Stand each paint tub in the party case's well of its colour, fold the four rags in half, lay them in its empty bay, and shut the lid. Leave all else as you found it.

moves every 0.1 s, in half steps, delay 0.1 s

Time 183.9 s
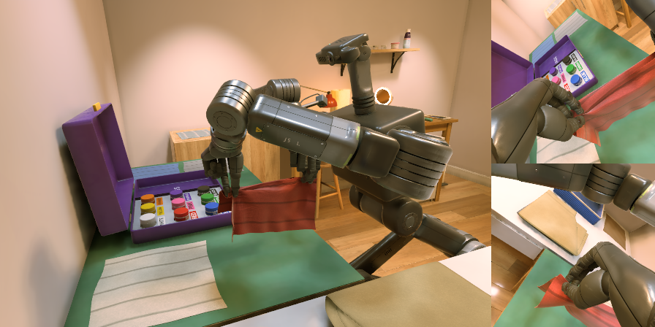C518 R535564415501600498531498405000t519535623i519550624m506542623r490543556l478542551e504529512 L489564401500600501531501405000t522461623i526447625m505462621r490457556l478458551e566539366

B506491500
B513481500
B520470501
B526461501
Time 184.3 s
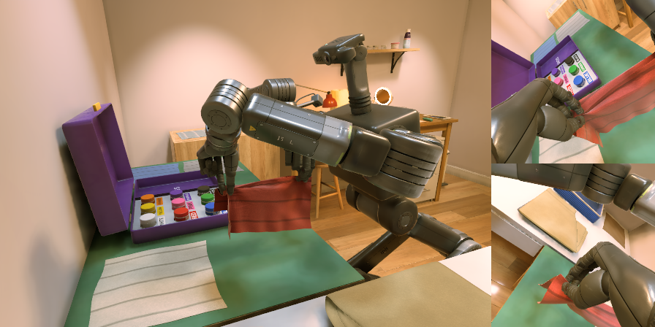C518 R528564420500600498531498405000t519535623i519550624m506542623r490543556l478542551e497530518 L483563406499600501531502405000t522461623i526447625m505462621r490457556l478458551e558539372

B530453501
B533448501
B535446501
B535447501
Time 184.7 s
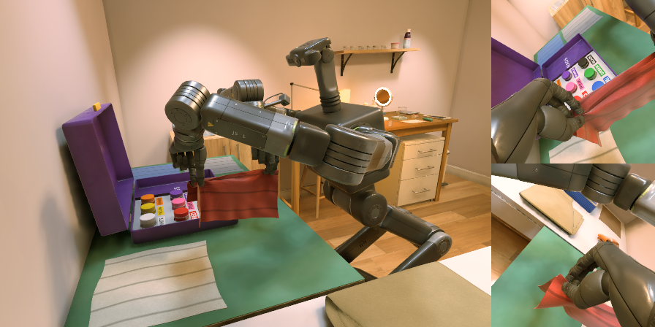C518 R508564436501600498531498405000t519535623i519550624m506542623r490543556l478542551e477530533 L463564423500600501531501405000t522461623i526447625m505462621r490457556l478458551e539539388

B533449501
B530454501
B526461500
B520469500
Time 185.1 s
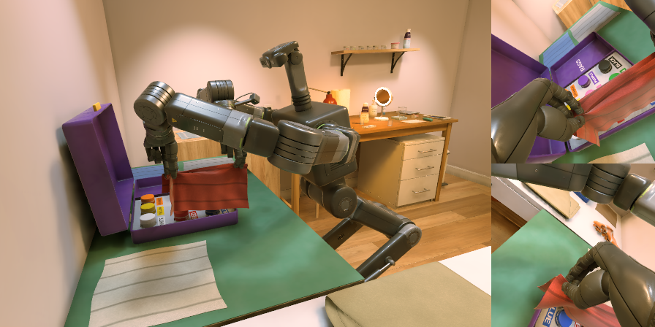C518 R489564451501600498532498405000t519535623i519550624m506542623r490543556l478542551e459529547 L444564437500600501531501405000t522461623i526447625m505462621r490457556l478458551e521539402

B513480500
B506491500
hold
hold
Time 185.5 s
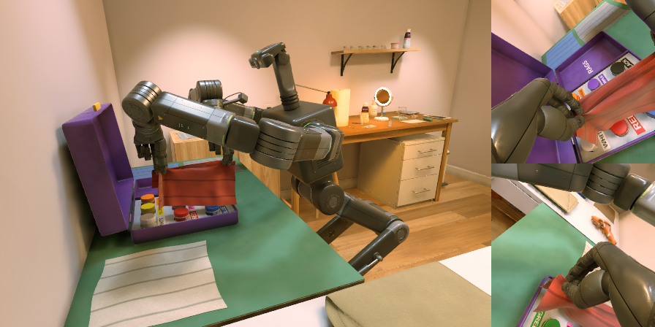C518 R485563455501600498532498405000t519535623i519550624m506542623r490543556l478542551e454529552 L439563441500600501531501405000t522461623i526447625m505462621r490457556l478458551e516539406

hold
hold
hold
hold
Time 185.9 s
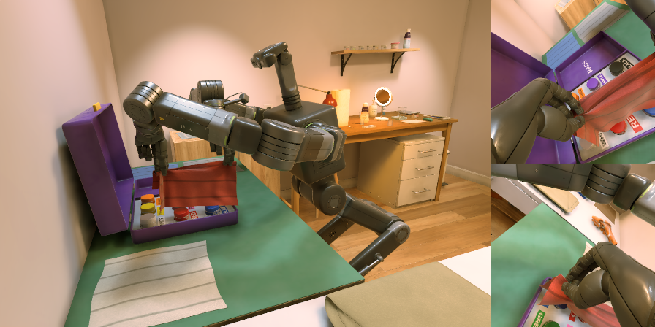C518 R485564455501600498532498405000t519535623i519550624m506542623r490543556l478542551e454530552 L439564441500600501531501405000t522461623i526447625m505462621r490457556l478458551e516539406

hold
hold
hold
hold
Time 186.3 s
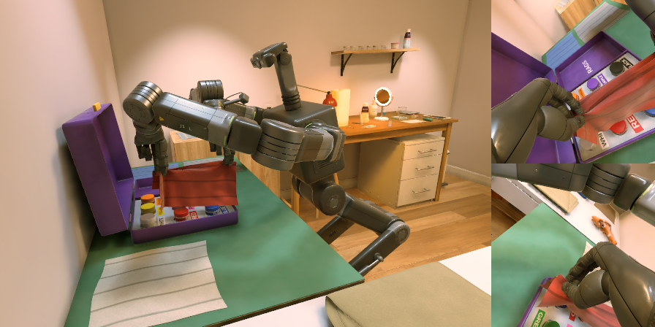C518 R485564455501600498532498405000t519535623i519550624m506542623r490543556l478542551e454529552 L440564441500600501531501405000t522461623i526447625m505462621r490457556l478458551e516539406

hold
hold
hold
hold
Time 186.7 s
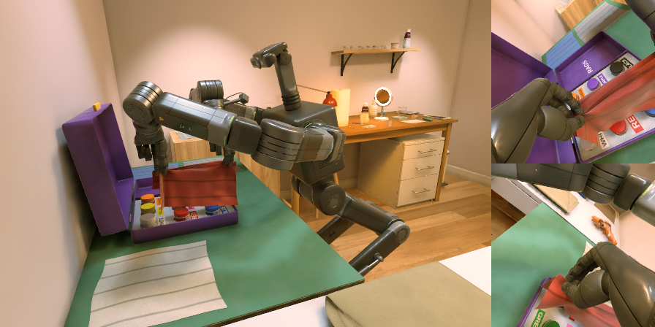C518 R485564455501600498532498405000t519535623i519550624m506542623r490543556l478542551e454529552 L440564441500600501531501405000t522461623i526447625m505462621r490457556l478458551e516539406

hold
hold
R497500510 L497500510
R490502518 L490502518
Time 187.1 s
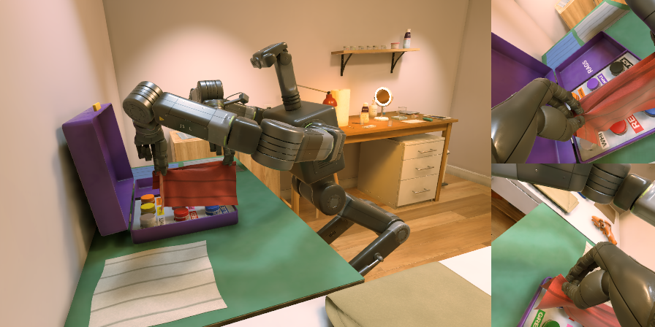C518 R484564455500600498532498405000t519535623i519550624m506542623r490543556l478542551e454530552 L439564441500600501531501405000t522461623i526447625m505462621r490457556l478458551e516539406

R481504529 L483504530
R475506539 L475506539
R468508551 L468508549
R463510558 L464510556
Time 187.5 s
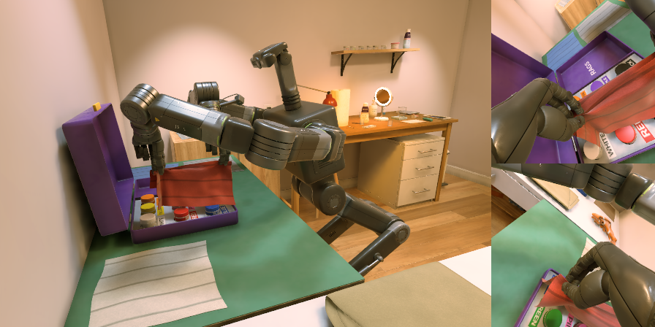C518 R479565462500600498532498405000t519535623i519550624m506542623r490543556l478542551e450532560 L434565448500600501531501405000t522461623i526447625m505462621r490457556l478458551e511540410

R459512559e485516560 L460510561e460500537
R460512561 L460510561e459496541
R460512561502502501500 L460510561e459498544
R462512559 L462512559e456500547
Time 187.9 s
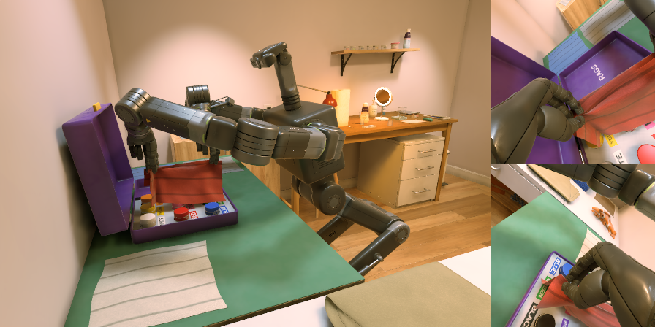C518 R471568474500600498531498405000t519535623i519550624m506542623r490543556l478542551e447536572 L426568460500600501531501405000t522461623i526447625m505462621r490457556l478458551e502539418

R465510552 L467510553
R470508546 L472508544
R481504533 L481506533500500503500
R488502521 L488502521
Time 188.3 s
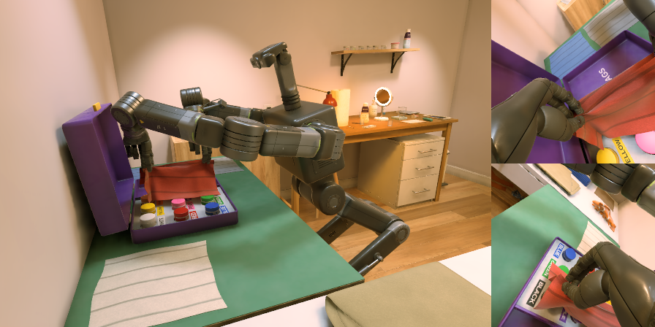C518 R464570484500600498531498405000t519535623i519550624m506542623r490543556l478542551e446539582 L419570470500600501531501405000t522461623i526447625m505462621r490457556l478458551e496540426

R494500511 L495500509
L500498503
hold
hold
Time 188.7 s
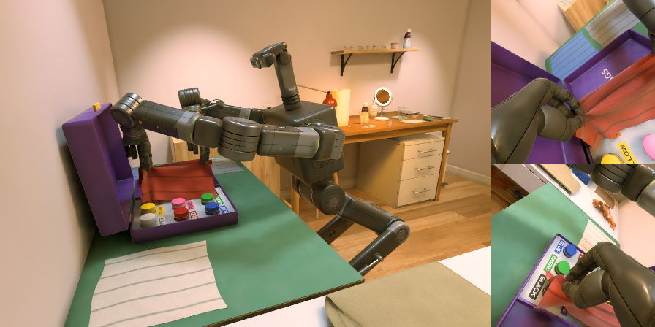C518 R463571485500600498531499405000t519535623i519550624m506542623r490543556l478542551e446540583 L418571471499600501531501405000t522461623i526447625m505462621r490457556l478458551e495540426

hold
hold
hold
L503496500
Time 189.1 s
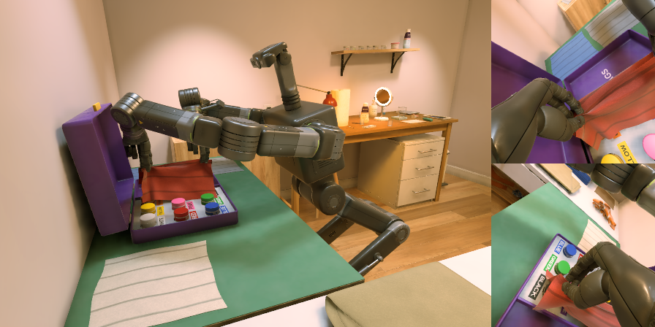C518 R463571485500600499531499405000t519535623i519550624m506542623r490543556l478542551e446540583 L418571471499600501531501405000t522461623i526447625m505462621r490457556l478458551e495540426

hold
hold
hold
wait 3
R500502510 L500502510
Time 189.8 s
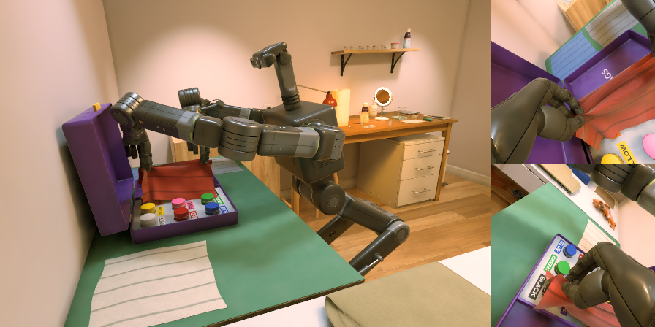C518 R463571485500600499531499405000t519535623i519550624m506542623r490543556l478542551e446540583 L418571471499600501531502405000t522461623i526447625m505462621r490457556l478458551e495540426

R498508519 L496508520
R494512529 L493514531500502497500
R492516535 L491516536
R489516538 L490518541
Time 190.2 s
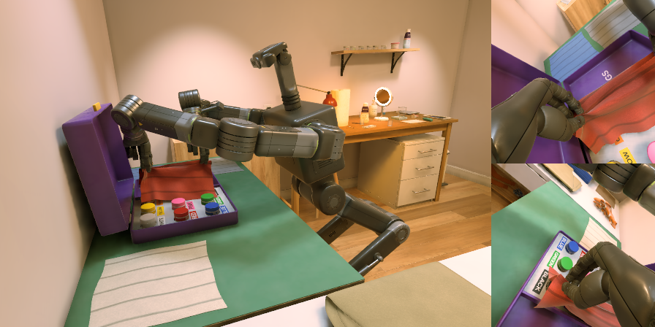C518 R461573490500600498531498405000t519535623i519550624m506542623r490543556l478542551e446542588 L417573476500600501530501405000t522461623i526447625m505462621r490457556l478458551e493541430

R491518539501500498500 L490518541
R491518539e505512538 L488518540
R491520539 L489518538
R489520538 L491520539
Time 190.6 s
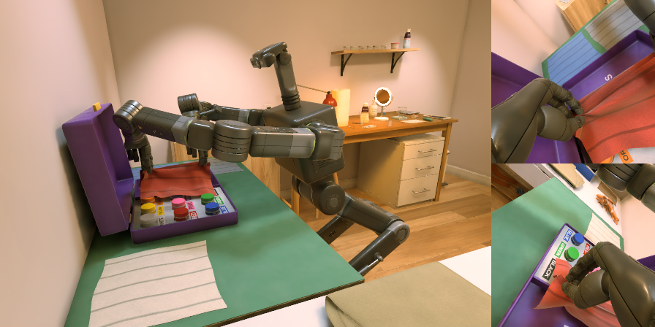C518 R459578498501600499531499405000t519535623i519550624m506542623r490543556l478542551e447545596 L414578484500600501530501405000t522461623i526447625m505462621r490457556l478458551e490543435

R489522538 L491522539e486506527
R489520538 L491522536
R491522536 L491520536
R492522535 L492524535
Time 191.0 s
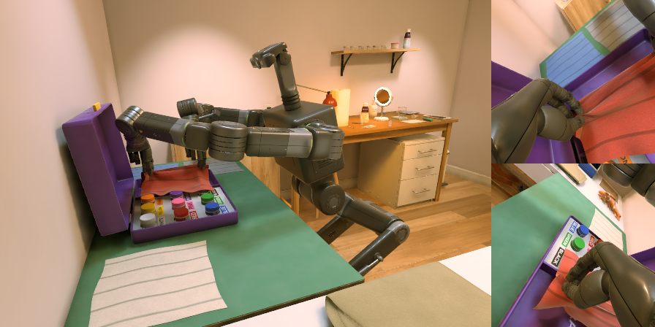C518 R456583506501600499531499405000t519535623i519550624m506542623r490543556l478542551e449549604 L411583492501600501530501405000t522461623i526447625m505462621r490457556l478458551e487545440

R490524534 L492524535
R490526534 L492526532
R490528534 L490528534
R492530532 L492528532
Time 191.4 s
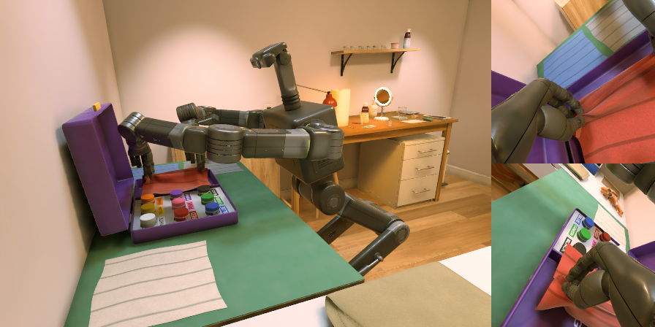C518 R454588513501600499531499405000t519535623i519550624m506542623r490543556l478542551e451553611 L409589499501600501530501405000t522461623i526447625m505462621r490457556l478458551e484548445

R494530529e513512529 L494528529
R494532526 L494532526
R494532526 L492534525
R494534523 L495534525
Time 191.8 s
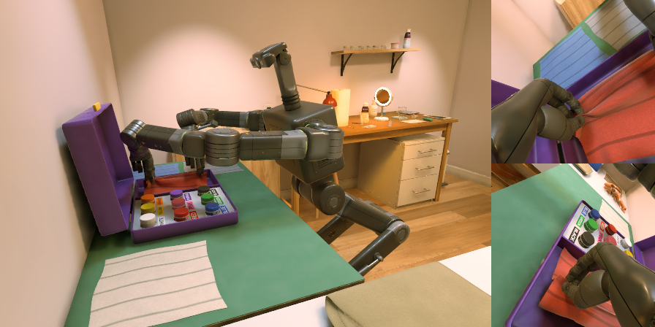C518 R452595519501600499531499405000t519535623i519550624m506542623r490543556l478542551e454556617 L407595505501600501530501405000t522461623i526447625m505462621r490457556l478458551e482552451

R495536522 L496534520
R497530516 L497530516
R500522513 L498522512e496508517
R501510506 L501510506
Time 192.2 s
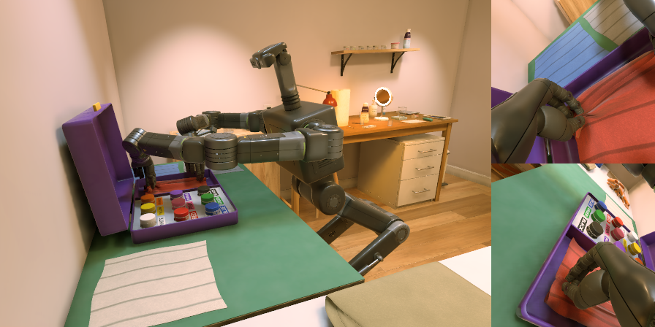C518 R451602523501600499531499405000t519535623i519550624m506542623r490543556l478542551e456560621 L406602509501600501530501405000t522461623i526447625m505462621r490457556l478458551e481555454

hold
hold
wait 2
L504498498
R503498497
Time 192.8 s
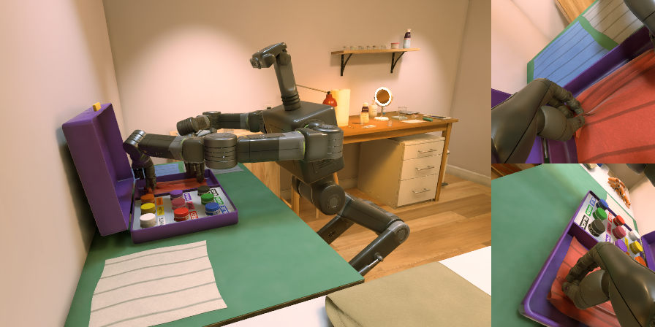C518 R451603523501600499531499405000t519535623i519550624m506542623r490543556l478542551e456560621 L406603509500600501530501405000t522461623i526447625m505462621r490457556l478458551e481555454

hold
hold
hold
R505488494 L505490494
R507478488 L506478487
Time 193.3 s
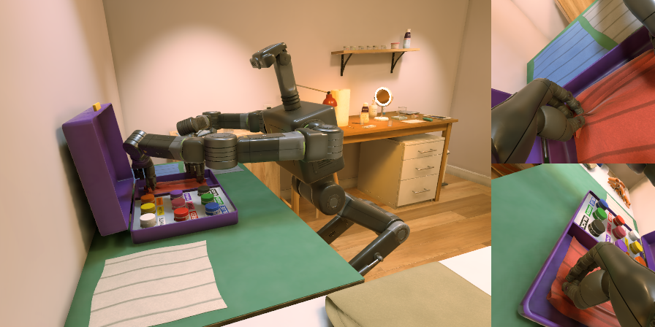C518 R451602523501600499531499405000t519535623i519550624m506542623r490543556l478542551e456560620 L406602509500600501530501405000t522461623i526447625m505462621r490457556l478458551e481555454

R509464479 L509462476
R511452470 L513450469
R515438463e483468468 L515438460
R517430457499502502500e482460459 L517430454500500503500
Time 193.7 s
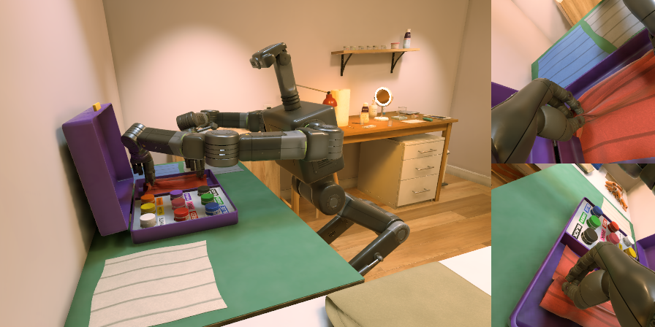C518 R453593517501600499531499405000t519535623i519550624m506542623r490543556l478542551e453556615 L408593503500600501530501405000t522461623i526447625m505462621r490457556l478458551e483550448

R519430448e481458454 L519430448
R521434442e479464441 L521434442
R522440435e479464434 L522438438
R523446434 L523446434
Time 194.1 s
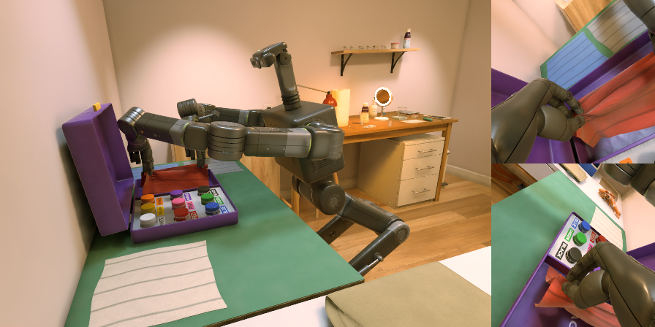C518 R456580506500600499530499405000t519535623i519550624m506542623r490543556l478542551e449547604 L411580492499600501530501405000t522461623i526447625m505462621r490457556l478458551e487544439

R523450431 L524450429
R526456428 L527458426
R528470422 L528468422e527486458
R530484419 L528484419e528492456
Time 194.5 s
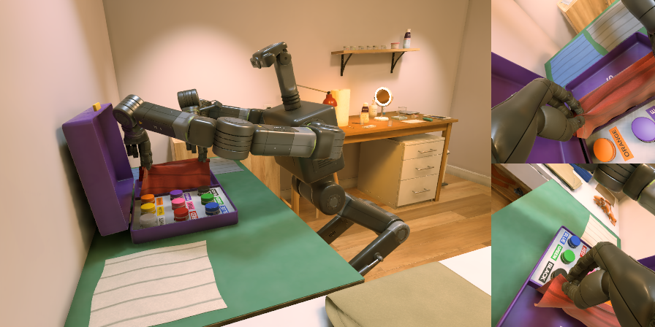C518 R461571491500600499530499405000t519535623i519550624m506542623r490543556l478542551e447541588 L416571477499600501530502405000t522461623i526447625m505462621r490457556l478458551e493540430

R529494418 L527494416e528502456
R526498421 L526500421e527508460
R522508435 L522506435
R518518456 L518516456
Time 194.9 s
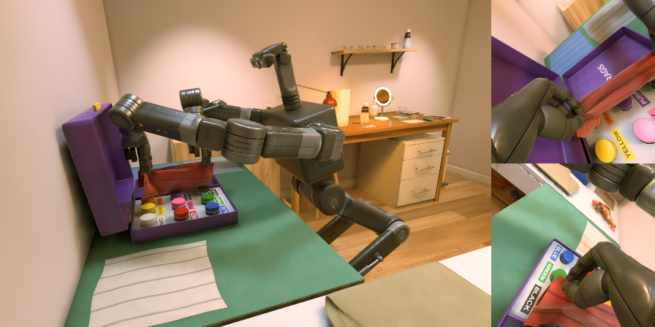C518 R466571474500600499530499405000t519535623i519550624m506542623r490543556l478542551e447538573 L421571460499600502530502405000t522461623i526447625m505462621r490457556l478458551e499541421

R508530484 L510530482
R500538503e495518506 L500538503
R493540521 L495538519
R493536528 L493536528
